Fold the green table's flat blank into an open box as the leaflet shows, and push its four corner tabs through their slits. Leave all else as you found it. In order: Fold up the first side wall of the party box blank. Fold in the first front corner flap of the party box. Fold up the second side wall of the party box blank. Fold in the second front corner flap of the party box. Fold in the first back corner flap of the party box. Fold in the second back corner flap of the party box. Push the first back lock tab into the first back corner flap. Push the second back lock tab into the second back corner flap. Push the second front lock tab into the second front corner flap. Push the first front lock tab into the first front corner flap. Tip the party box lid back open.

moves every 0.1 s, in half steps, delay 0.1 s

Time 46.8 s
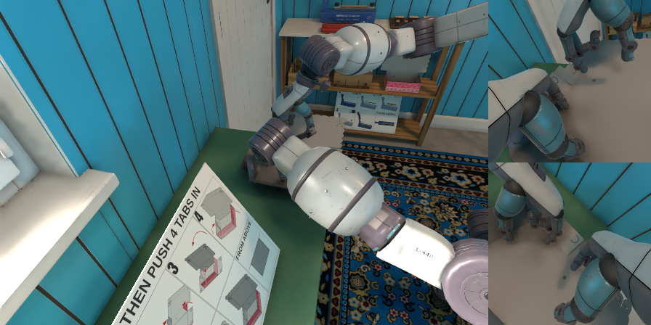C543 R529646442524597499403524506049t522511653i522605655m508554593e637603503 L513658415521597510543500409042t524485654i521399654m509446593e589626308

hold
hold
R467482509 Li499500500
R436462518
R413458523
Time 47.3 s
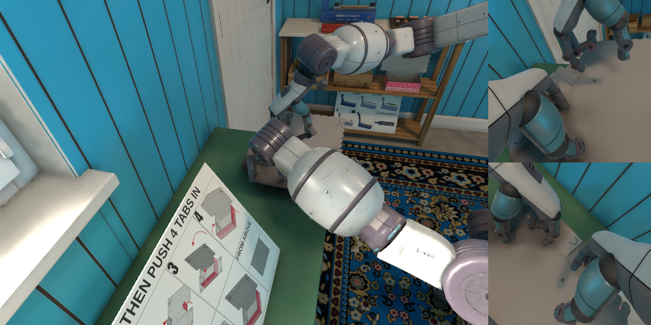C543 R523642443524597499403524506049t522511653i522605655m508554593e633601501 L513658415520597510543500410042t524485654i521399655m509446593e589626308

R412480526
R412504530e450476468 Li499501500
R416526529e456482467 Lt501495499
R441560521 Lt500495499
R472578510
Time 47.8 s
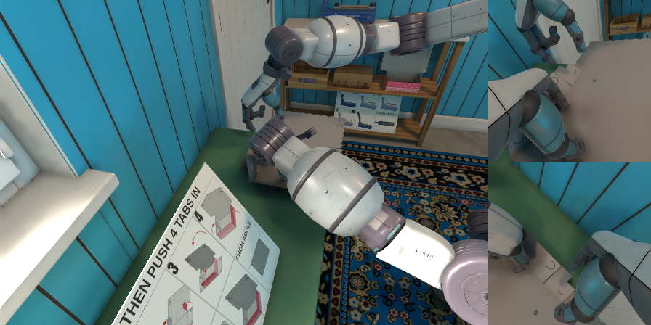C543 R503644449525597498403525506049t522511653i522605655m508554593e621596492 L513658415520597510543501410042t525485653i521400655m509446593e589627308

R520558496
R550514485
R556486483 L504534499
R544482484
R536484488 Lt500494501
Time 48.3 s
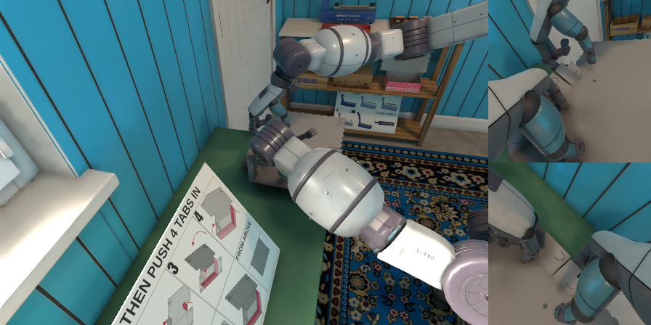C543 R513647446523597499403523506049t522511653i522605655m508554593e628601496 L513658415520597511543501410042t524485653i521399655m509446593e589627308

R534492486e519498520
R521498495
R506502499
R496504501 Lt500495500
hold
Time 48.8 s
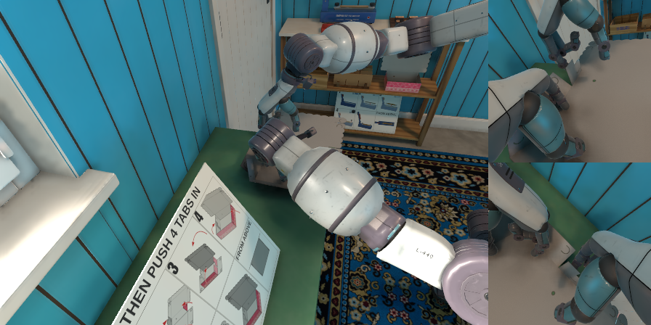C543 R518645445524597499403524506049t522511653i522606655m508554593e631601499 L513658415521597510543500410042t524484654i521399655m509446593e589627308

hold
Li500501500
R506504499 Lt500496500
R525504492
R540508487 Lt499496500
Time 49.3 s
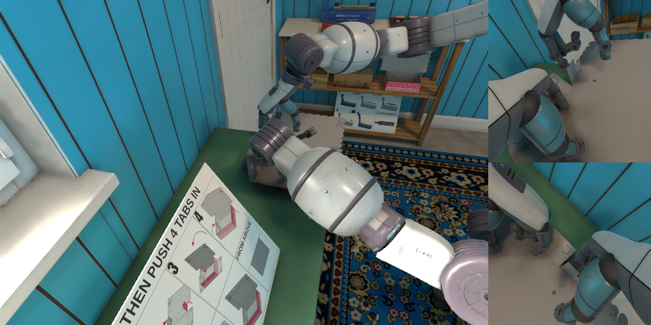C543 R521645444524597499403524506049t522511653i522606655m508555593e632601500 L513658415521597510543500410042t525485654i522399655m509446593e589627308

R546516484
R534518486
R515514495
hold
R496506501 Li499502500
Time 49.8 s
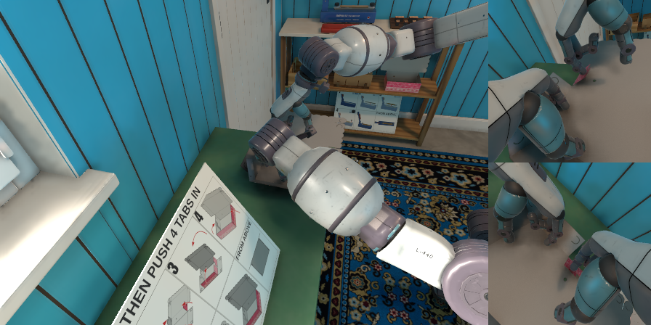C543 R528647441524597499403524506049t522511653i522606655m508554593e637604502 L513658415521597510543500410042t524484654i521399655m509446593e589627308

hold
Lt499496499
R502488500500500502500t500504500i500498500 Li500502500
R514458497499500504500t500507500i500495500
R526448496501500514500t500510500i500491500
R532466495502500526500t500511500i500489500e549500538
